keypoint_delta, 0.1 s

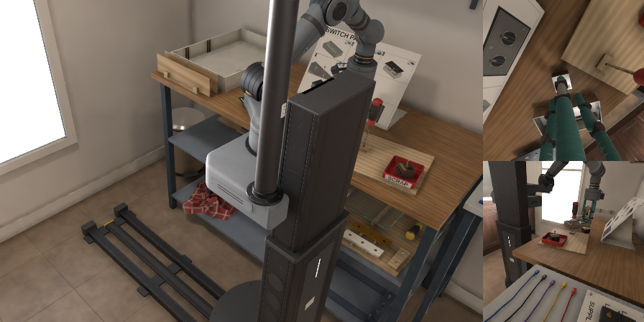R 439 794 1382, 0 100 1, 61 0 -79, 45. Base. Camera 1745, 3 60 80, 100 -5 0

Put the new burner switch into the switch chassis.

R500510500507500490493500510 B500500500
